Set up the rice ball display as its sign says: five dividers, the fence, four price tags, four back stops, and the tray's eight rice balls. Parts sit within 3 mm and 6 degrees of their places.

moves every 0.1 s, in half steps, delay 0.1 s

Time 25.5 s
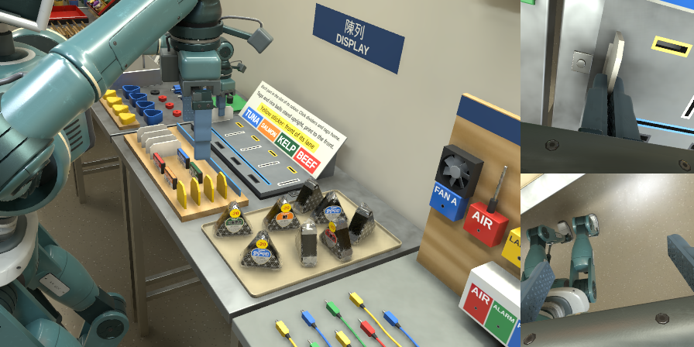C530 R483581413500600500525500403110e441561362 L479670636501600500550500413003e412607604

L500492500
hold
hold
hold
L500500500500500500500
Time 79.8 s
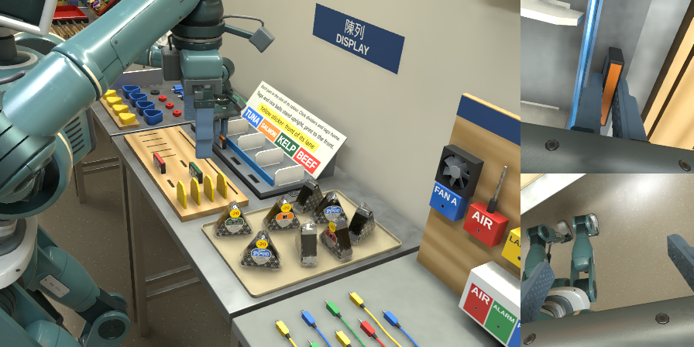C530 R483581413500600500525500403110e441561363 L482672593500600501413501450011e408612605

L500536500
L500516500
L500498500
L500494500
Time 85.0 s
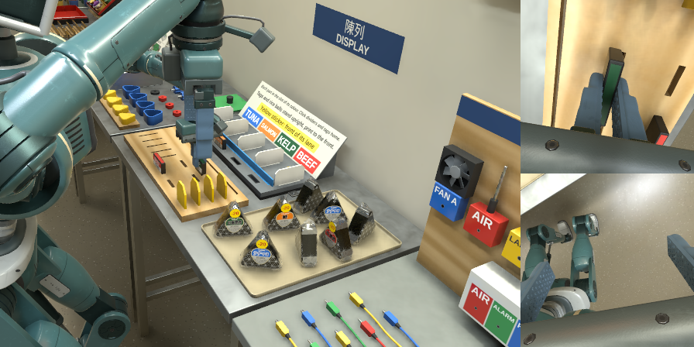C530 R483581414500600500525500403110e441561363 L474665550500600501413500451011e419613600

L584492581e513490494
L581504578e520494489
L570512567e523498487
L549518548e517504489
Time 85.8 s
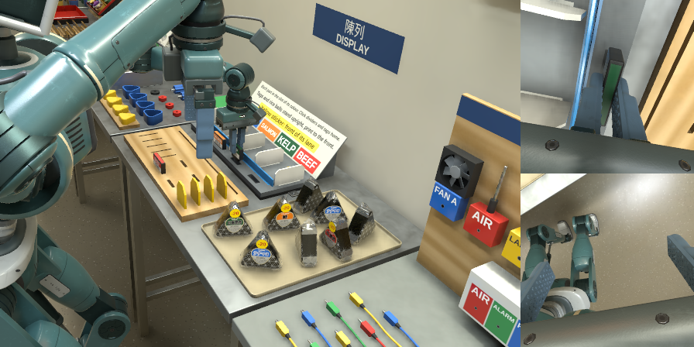C530 R483581414500600500525500403110e441561363 L495667570500600500413500451011e425612597

hold
hold
L500504500
L500510500
L500514500
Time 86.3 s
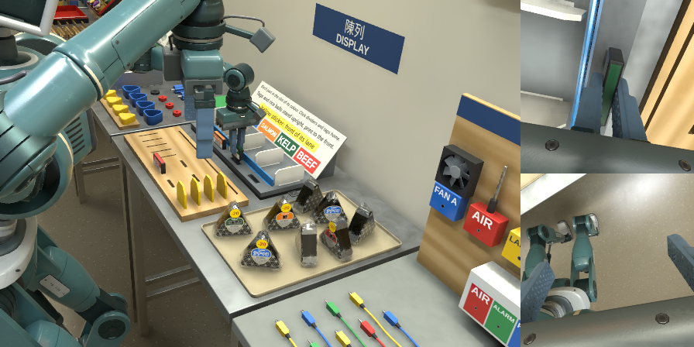C530 R483581414500600500525500403110e441561363 L495668569500600500413500451011e425613597

L499518498
L499522498
L500524500
L500530500
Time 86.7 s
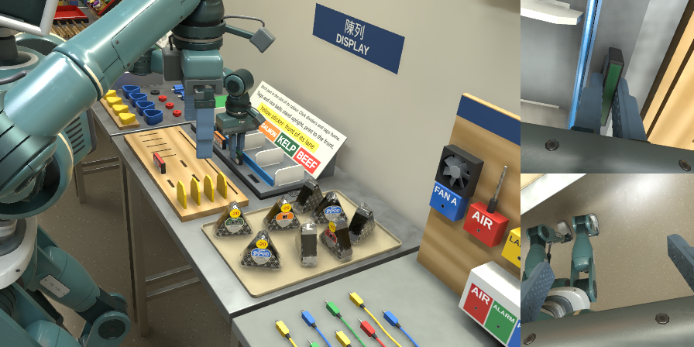C530 R483581414500600500525500403110e441561363 L495672569500600500413500450011e425614597

L500538500
L500540500498500501500
L500536500
L500518500
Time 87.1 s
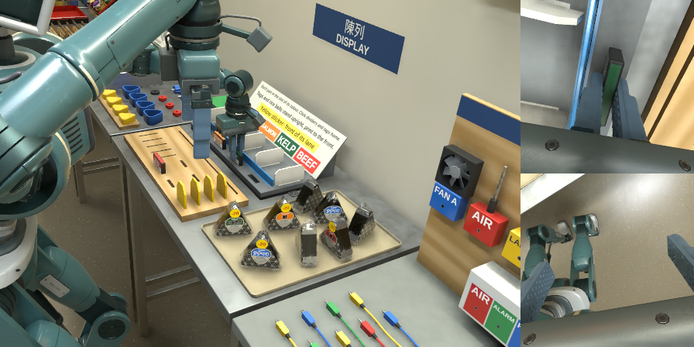C530 R483581413500600500525500403110e441561363 L495672569500600500413500450011e425615596

L500498500
L500494500
hold
hold
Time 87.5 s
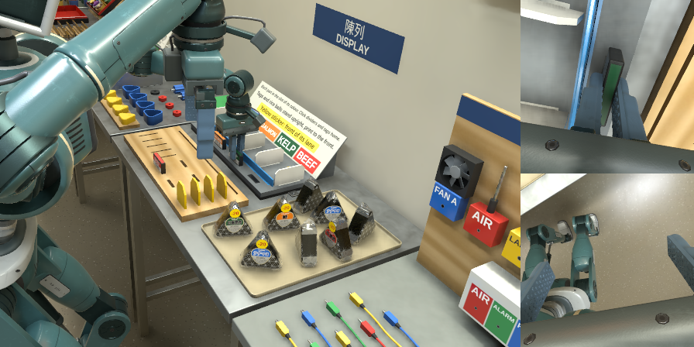C530 R483581414500600499525500403110e441561363 L495672569500600500413500450011e425615597

hold
L500500500
hold
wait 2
L500500500500500500510
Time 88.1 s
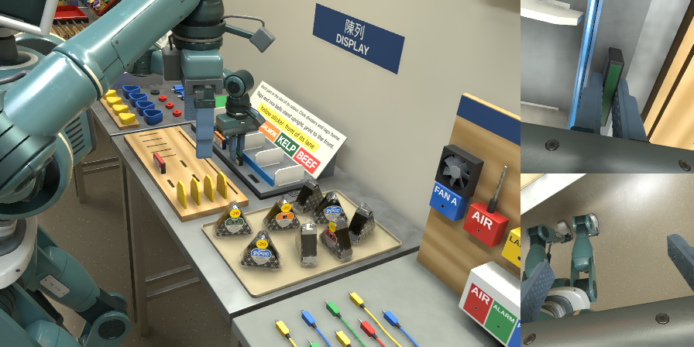C530 R483581414500600500525500403110e441561363 L495672569500600500413500450011e425615597

L500500500500500500508
hold
hold
L500500500
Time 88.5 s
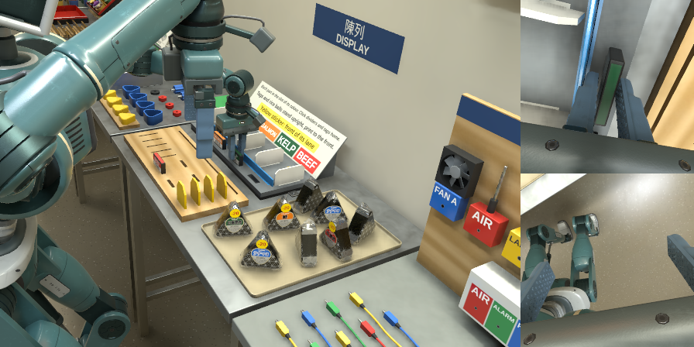C530 R483581414500600499525500403110e441561363 L495672570500600500413500450019e425615597

L499482498
L499462498
L489448496
L474446493
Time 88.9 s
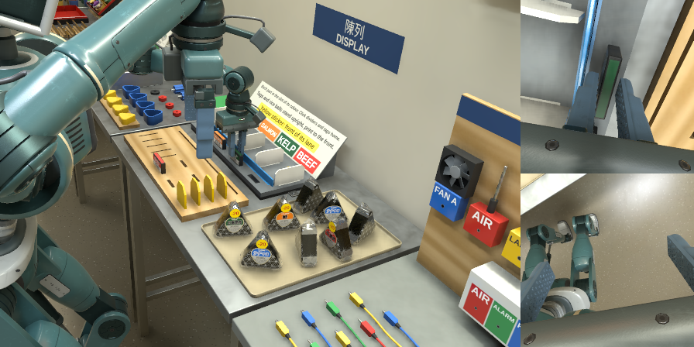C530 R483581414500600500525500403110e441561363 L495667569500600500413500451019e424612597

L441458484
L410476475
L390492468
L383502466498500501503
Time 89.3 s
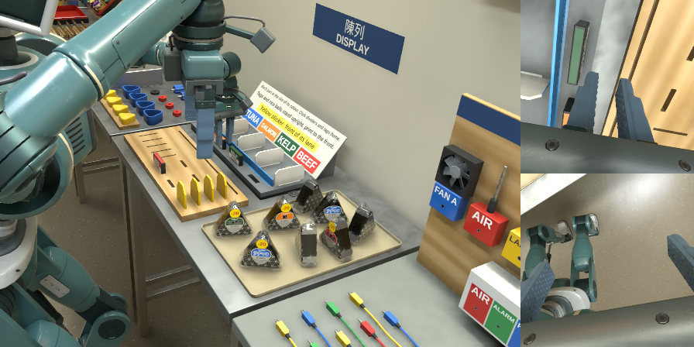C530 R483581414500600500525500403110e441561363 L480659565500600501413501450019e413610603

L381510465e428490525
L384516465e431490520
L395518469
L411518472
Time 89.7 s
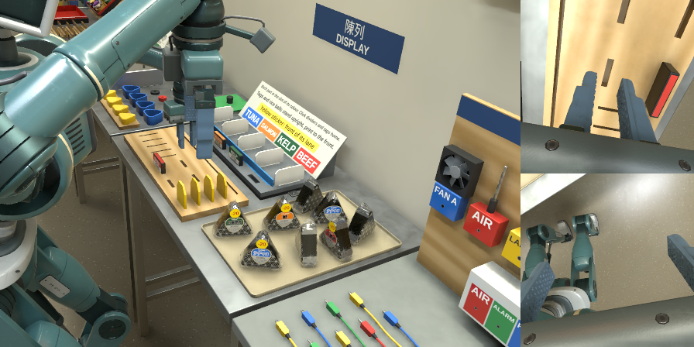C530 R483581414500600500525500403110e441562363 L456662558500600501413501450022e398609608

L435518480
L460518489
L482512494
L493506498
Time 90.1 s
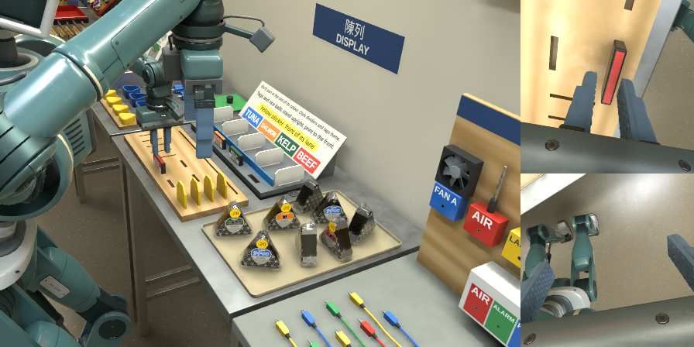C530 R483581414500600500525500403110e441562363 L444665555500600500413500450022e392610609

hold
L500500500
hold
L502508499
L500522500
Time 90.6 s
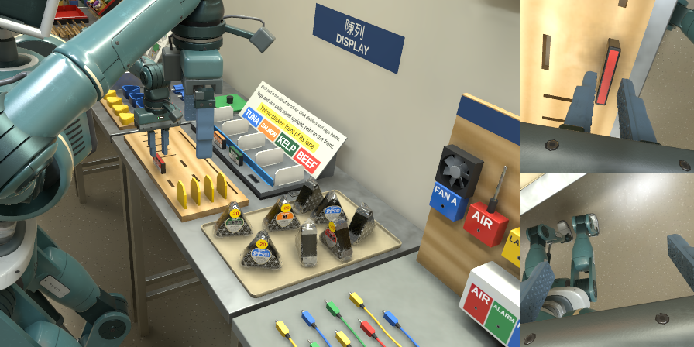C530 R483581414500600499525500403110e441562363 L444666555500600500413500450022e392610609

L500530500
L500532500
L500526500
L500518500
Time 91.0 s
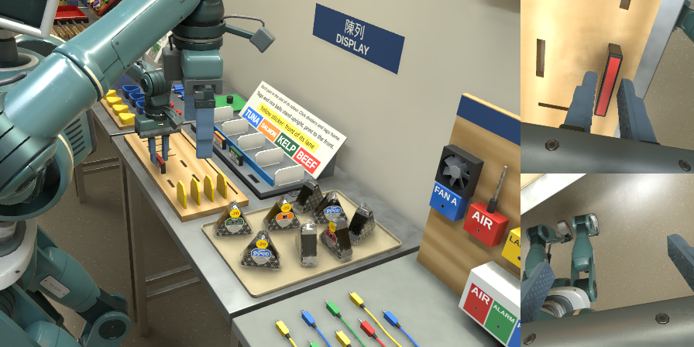C530 R483581414500600500525500403110e441562363 L444672555500600500413500450022e392612609

L500508500502500499500
hold
L500500500
L500500500500500500478
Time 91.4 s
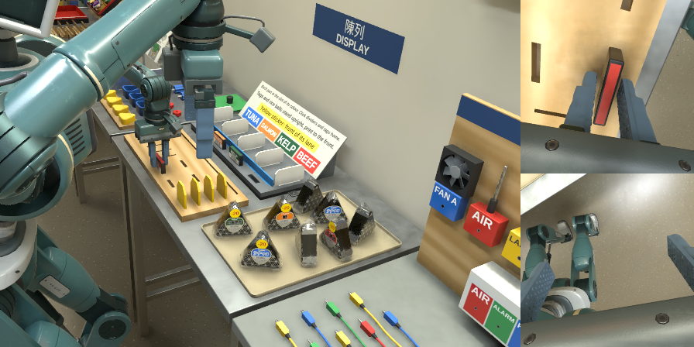C530 R483581414500600500525500403110e441562363 L444673555500600501413501451022e392612609

hold
hold
hold
hold
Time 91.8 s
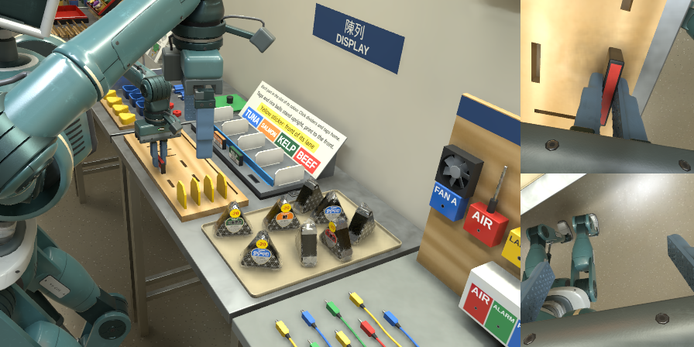C530 R483581414500600500525500403110e441562363 L444673555500600501413501451011e392612609

hold
L500480500
L507460499
L535454495
L568462492
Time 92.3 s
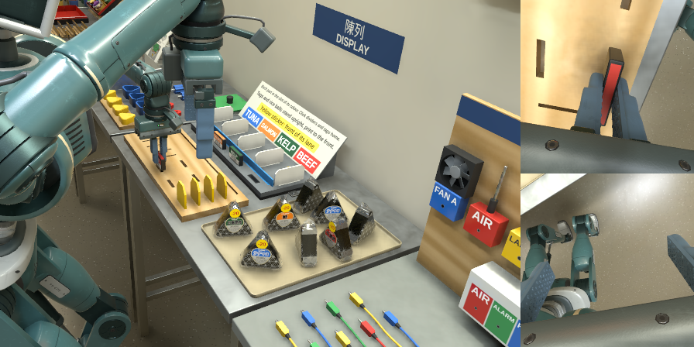C530 R483581414500600499525500403110e441562363 L445668555500600501413501450011e395611609

L601474488
L621486484
L628494484500500500500e605502459
L631500484e600498452
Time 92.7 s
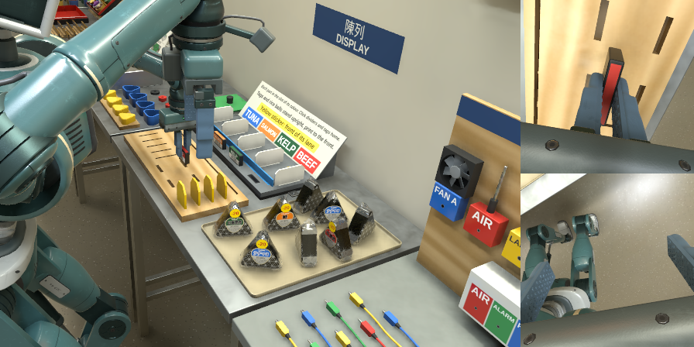C530 R483581414500600499525499403110e441561363 L467663552499600501413500451011e416612602

L634506484
L631512484
L620512486
L602514490
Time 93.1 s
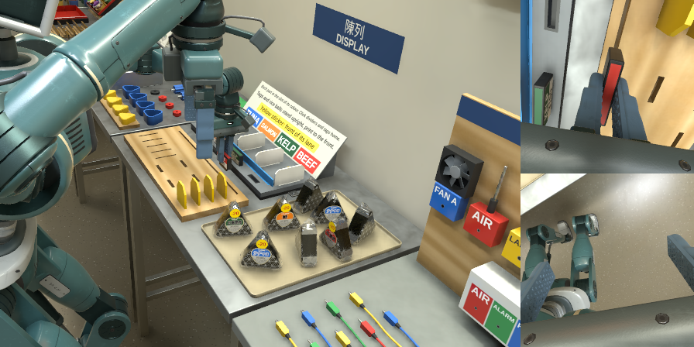C530 R483581414500600499525500403110e441561363 L494664548499600500413499450011e435613589

L572516493
L545516495
L522510498
hold
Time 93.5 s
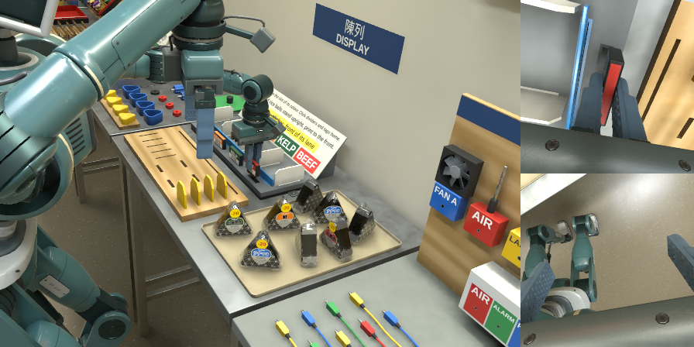C530 R483581414500600499525500403110e441561363 L508667546499600500413500450011e442614582

L501500502
hold
hold
L498504501
L498510501
